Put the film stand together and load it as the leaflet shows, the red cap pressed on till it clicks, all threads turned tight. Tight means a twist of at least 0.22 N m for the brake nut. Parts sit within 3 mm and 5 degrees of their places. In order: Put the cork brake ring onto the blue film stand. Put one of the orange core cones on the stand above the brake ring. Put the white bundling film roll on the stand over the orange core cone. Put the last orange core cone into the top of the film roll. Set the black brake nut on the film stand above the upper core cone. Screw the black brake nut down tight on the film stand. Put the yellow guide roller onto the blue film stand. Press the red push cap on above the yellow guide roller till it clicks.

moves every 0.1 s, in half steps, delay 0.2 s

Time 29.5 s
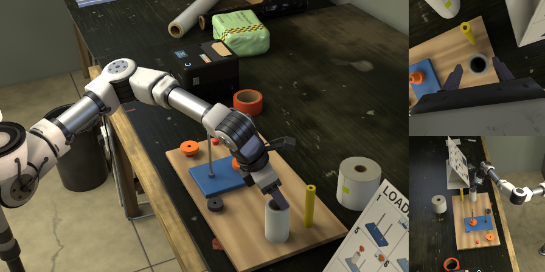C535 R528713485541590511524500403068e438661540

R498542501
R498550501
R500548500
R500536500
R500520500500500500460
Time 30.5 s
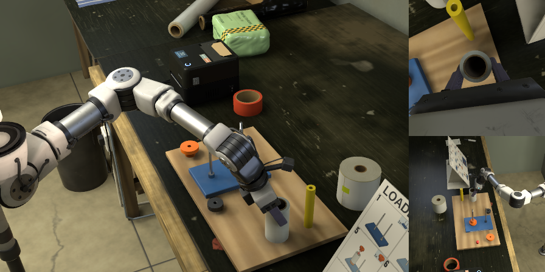C535 R527727485541590511524500403057e438668541

R500500500500500500490
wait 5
R498490501
R498478504
R491458516
R483442533500498500500
R475430553500496500500
R467426565498494501500e446474534
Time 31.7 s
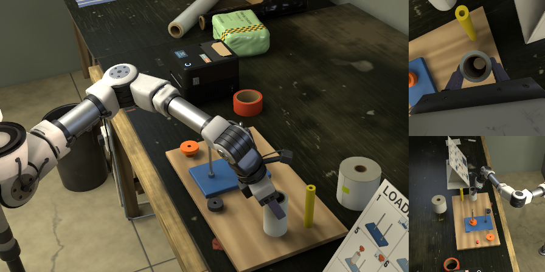C535 R526721487541590511525500403057e437666542

R462424573501494502500
R460426577501494502500
R459428580500492500500
R458430581500492500500
R459434580500494500500
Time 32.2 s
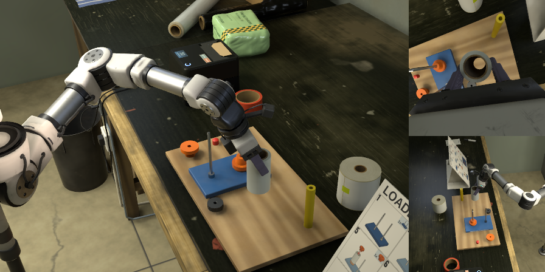C535 R518703503540591513529500404057e422658550

R463438575500494500500
R467446565500494500500
R471454558500494500500
R476464547
R481470537500498500500
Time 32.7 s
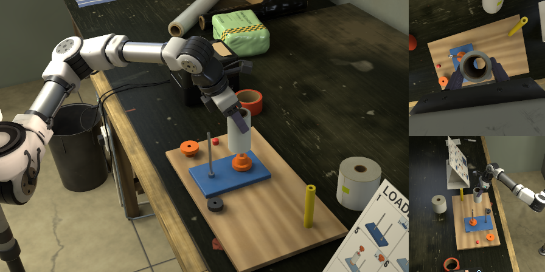C535 R507685525540591515535500406057e406652556

R487480523501498502500
R493488514
R497494507
hold
hold
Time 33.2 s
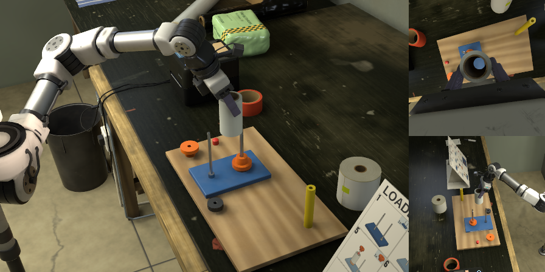C535 R503680532539591516537500407057e400650557

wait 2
R504500509
R509500521
R514502536
R520502549
R525504556
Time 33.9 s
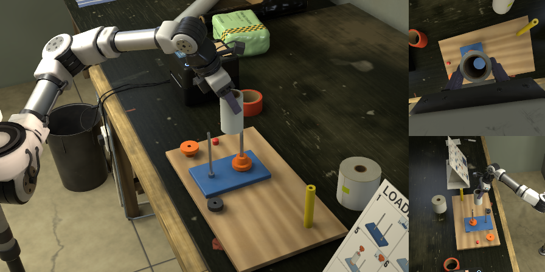C535 R504680535539591516536500407057e400651557

R525510556
R518520541
R509528525
R503538512
R501550504
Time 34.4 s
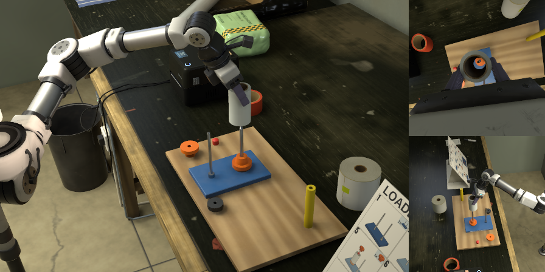C535 R510683548539591515536500407057e402654558

R500564500
R500574500e496542512
R499580498
R499580498
R499568498
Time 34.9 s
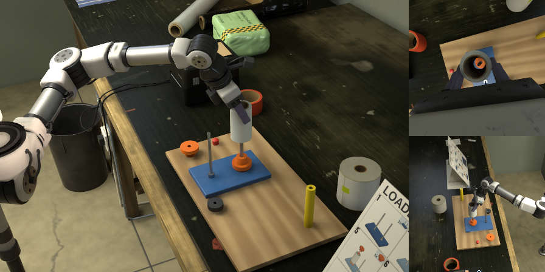C535 R510699549539591516537500407057e401662560

R499552498
R500542500
R500534500
R500526500
R499518498500500500513
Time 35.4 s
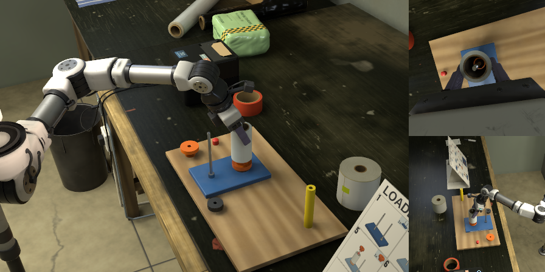C535 R510715549539591516537500407057e400670562

hold
R498506501
hold
hold
hold
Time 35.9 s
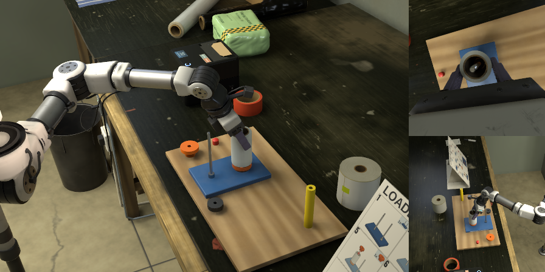C535 R510718549539591516537500407068e400672562

hold
hold
R499490498
R493476497
R486456497
R480438499
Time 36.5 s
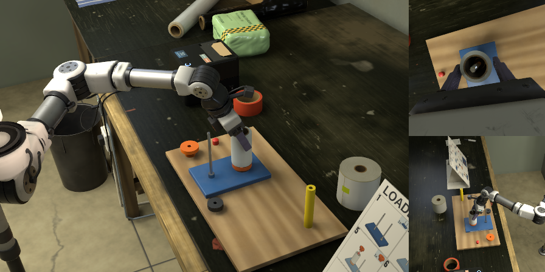C535 R510717548539591516537500407070e400672562

R471422503500496500500
R458418506500494500497
R449436514500494500500
R446462524500492500500
R442494536498488501500
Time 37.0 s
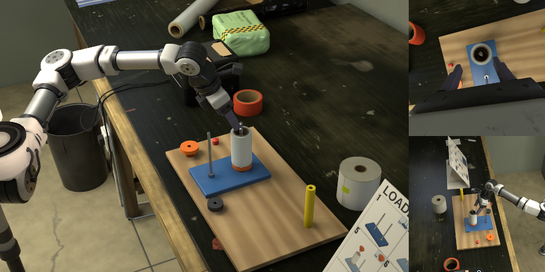C535 R502699549539591517539500408070e394663562

R437522542498488501500
R437552549500486500500
R441570551500486500500
R445582551500486500500
R450586548500488500500
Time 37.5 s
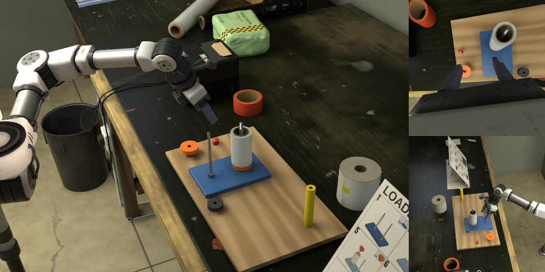C535 R486703560537591521549500413067e378664564

R459582539500488500500
R467574534500490500500
R476562525501494502500
R482550519501496502500
R491534511500496500500
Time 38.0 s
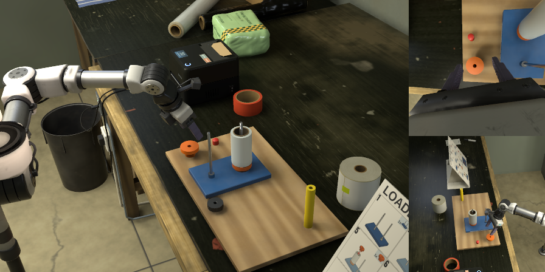C535 R475724571535591525558500419067e365675564

R494522506
hold
hold
hold
R500500500
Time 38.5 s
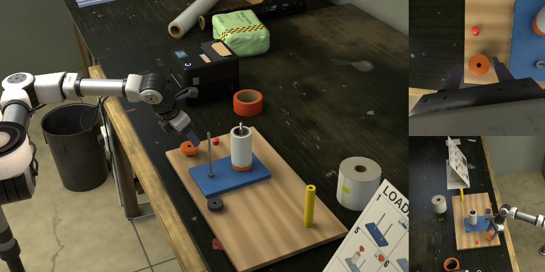C535 R473731573534591525560500420067e363679564

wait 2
R502506499
R502514499
R502524499
R502530499
R502524499
R499516498500500500460
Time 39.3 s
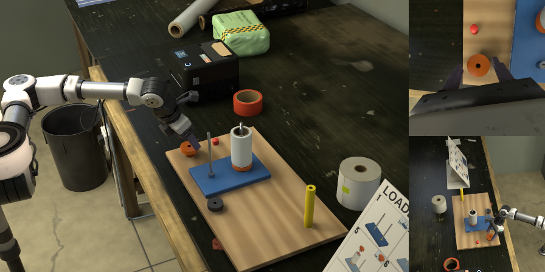C535 R473735573534591525560500420067e363681564

R500508500500500500460
R500504500500500500460
R500502500
R500502500500500500460
R500502500500500500490
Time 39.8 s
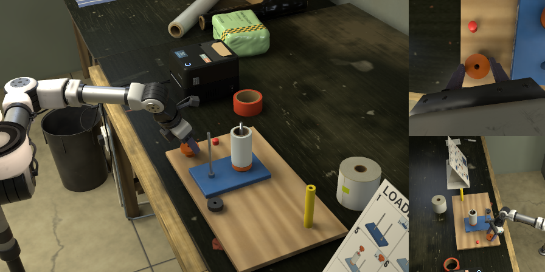C535 R473738573534591525560500420056e363683564

R500502500500500500490
R500502500500500500490
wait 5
R500492500
R502478499
R510456493
R522440486
R535424477
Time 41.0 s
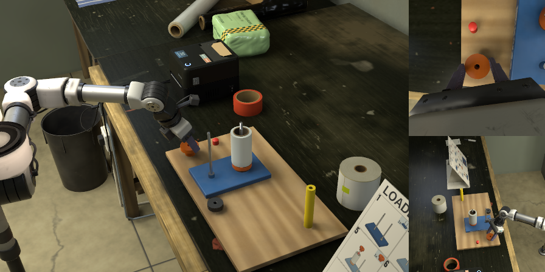C535 R473736573534591525560500420054e363682564

R546416467
R552412463
R554412462
R554416462
R554422462
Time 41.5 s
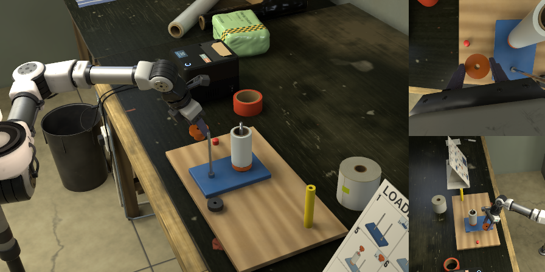C535 R481718567534591525560500420054e374671565

R550432467
R542442472
R533454478
R524466482
R517476486
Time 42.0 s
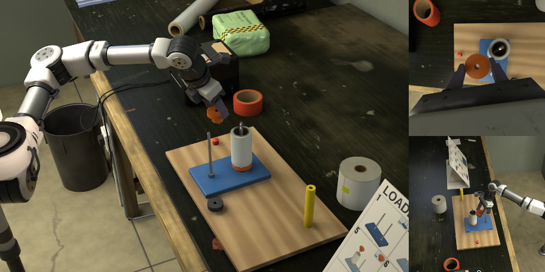C535 R496696556534591525560500420054e390660562

R512486492
hold
hold
hold
hold
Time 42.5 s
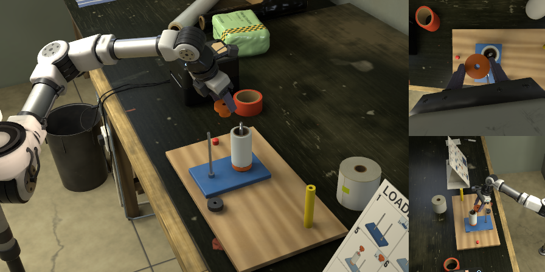C535 R500691553534591525559500420054e395656560

hold
R509500496
R521500491
R535502484
R544504480
R541512482
R530522487
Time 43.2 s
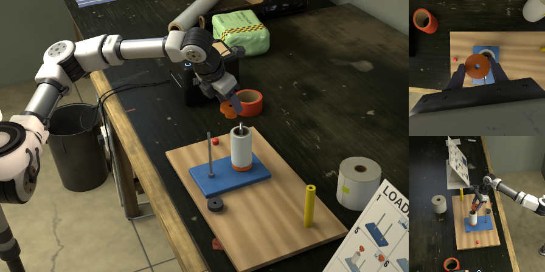C535 R505691551534591525559500420054e399656559

R514528493
R505530497
R500534500
R498538501e500528507
R498540501e496526508
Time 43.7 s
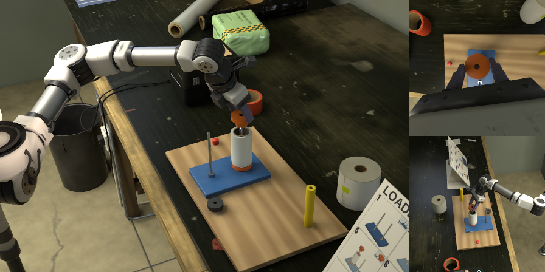C535 R511698549534591525559500420054e405658558

R500540500
R500530500
R499518498500500500514
R499510498
hold
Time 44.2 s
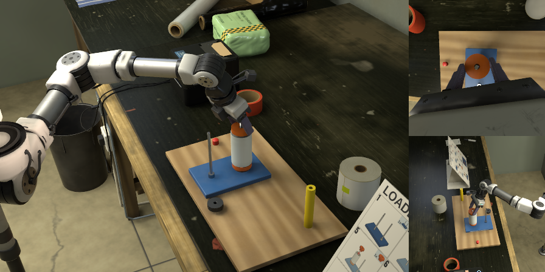C535 R511707549534591525560500420054e405664560

hold
hold
hold
hold
hold
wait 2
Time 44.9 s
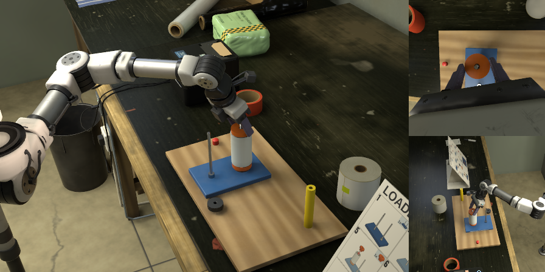C535 R511708549534591526560500420064e405664560

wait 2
R499490498
R494478494500498500500
R486460486498494504500
R477450472494486506486
R469454453491476508500
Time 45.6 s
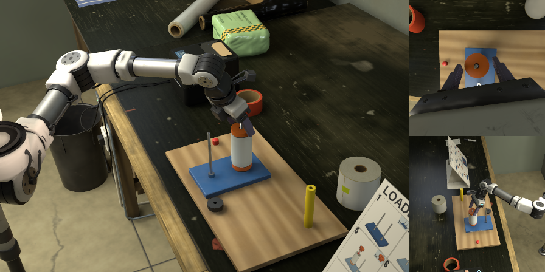C535 R511706548534591525560500420068e405663560

R462470439487466513500
R457496425481454518500
R455522414476448518500
R457548413475448517500
R462568417474450515500
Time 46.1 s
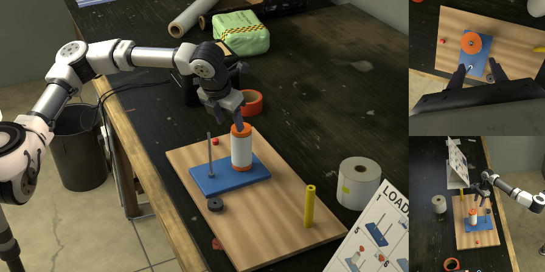C535 R501697535518596522578500438054e408655556

R469586427475456509500
R475594440480464506500
R481592457486474504500
R488586472489482502500
R494572484493490500500
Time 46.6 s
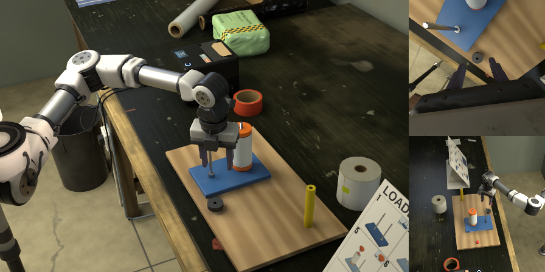C535 R492713516502600507596500473054e413663557

R497556492496496501500
R498536497
R499524498
hold
hold
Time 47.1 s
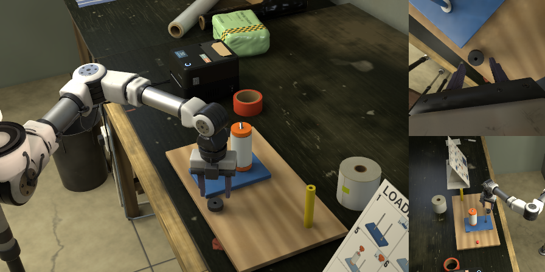C535 R490732511500600500599500485054e413672558

R500500500
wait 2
R498506501
R497516502
R497528502
R498536501
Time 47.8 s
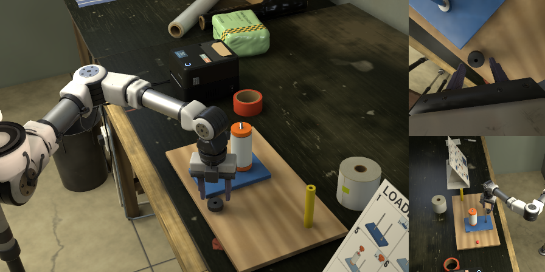C535 R490735511500600500599500485054e413673558

R500530500
R500520500500500500460
R500510500500500500460
R500506500500498500460
hold
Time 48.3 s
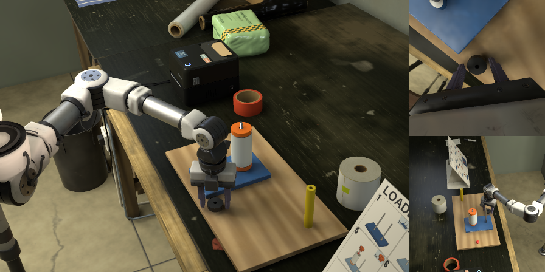C535 R490742511500600500599500485054e413677558

R500500500500500500500
R500500500500500500460
hold
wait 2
R500490500
R501480502
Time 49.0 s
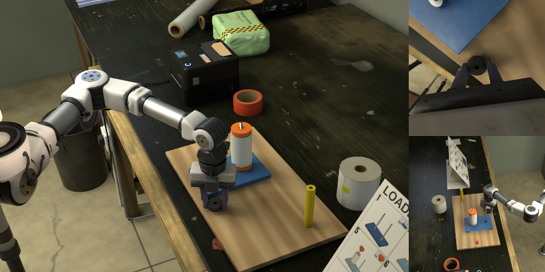C535 R490742511500600500599500486040e413677558

R503462505e496486501
R506444508500496500500e497480499
R510426519500488500500
R518416531500482500500
R526416543500476500500
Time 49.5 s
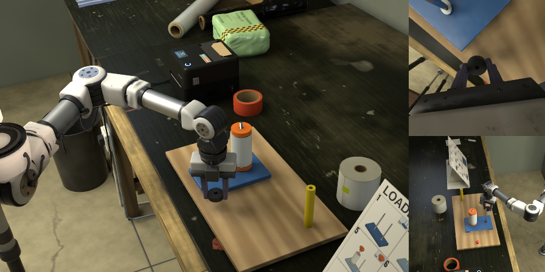C535 R491733512500600500599500488040e413674558

R530418549500470500500
R533422557501466502500
R536428562501464502500
R538436561500464500500
R536444558502466499500
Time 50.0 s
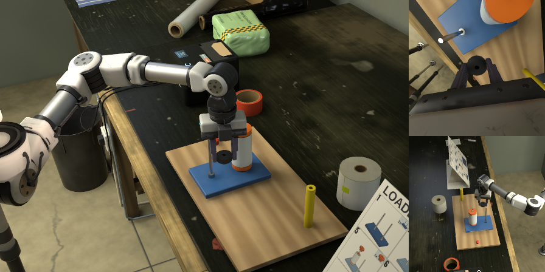C535 R498711525499600500599501514040e414663556

R531454554502468499500
R527464547502472499500
R523472538502478499500
R517478529500484500500
R513486520500488500500
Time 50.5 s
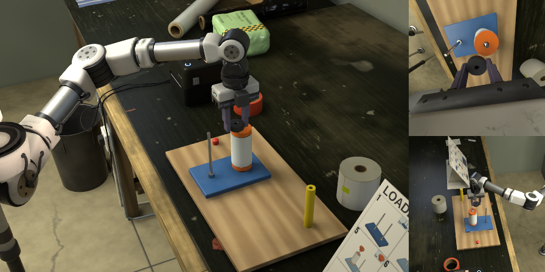C535 R507698539500600500591500541040e418656552

R508492512500492500500
R503496505
hold
hold
R500500500
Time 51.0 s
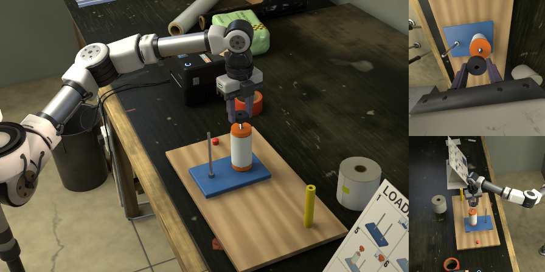C535 R509695543500600499587501549040e421655550

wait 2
R502500506
R503502515
R503506522
R504512524
R501516516
R500516507502500499500
hold
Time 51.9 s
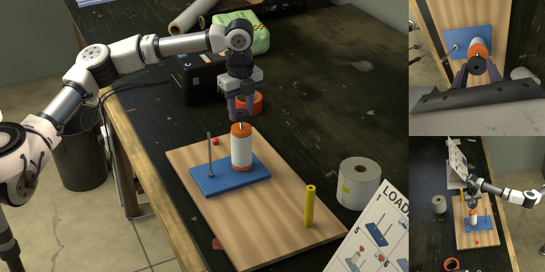C535 R510696547500600499588501548040e421656550

hold
R500500500
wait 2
R500504500
R500508500
R500510500
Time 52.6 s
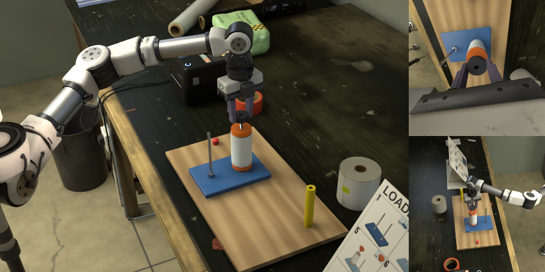C535 R510699548500600500588500548040e421657551

R500510500
R500510500
R500510500
R500510500
R500512500
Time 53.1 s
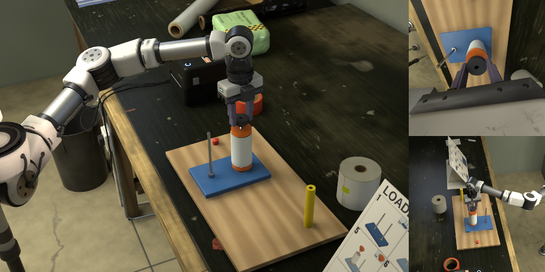C535 R510701548500600500587500548040e421658551

R500512500
R500512500
R500500500
hold
hold
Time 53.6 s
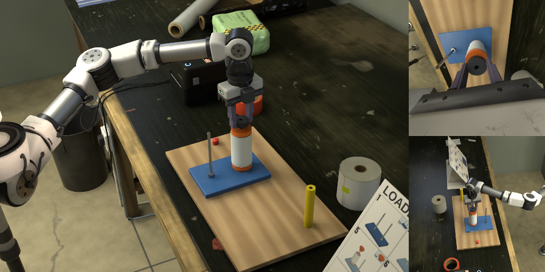C535 R510703548500600500587500549040e421658551

hold
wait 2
R499500498500526500500
R499500498500554500500
R499500498499578503500
R499500498499594503500
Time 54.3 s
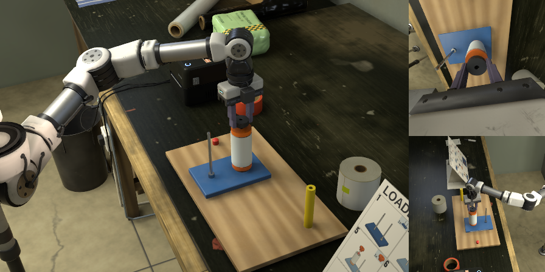C535 R510703548500600500591500542040e421659552

R499500498499602503500
R499500498499604503500
R499500498499604503500
R499500498499604503500
R499500498501604502500
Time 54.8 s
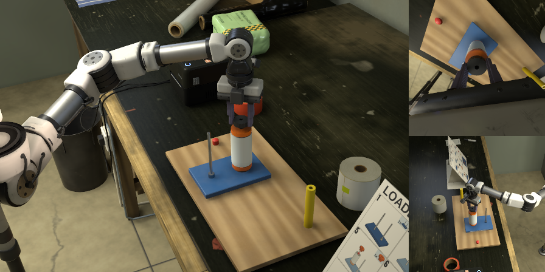C535 R510703548500600500592500461040e421661552

R499500498501604502500
R499500498501604502500
R499500498501604502500
R499500498501604502500e506514501
R499500498501604502500
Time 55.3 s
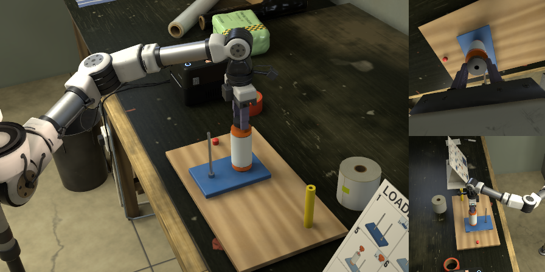C535 R510703548501600500521499402040e421663553

R499500498501604502500e499494498
R499500498501604502500e498482497
R499500498501604502500
R499500498501604502500
R499500498501604502500
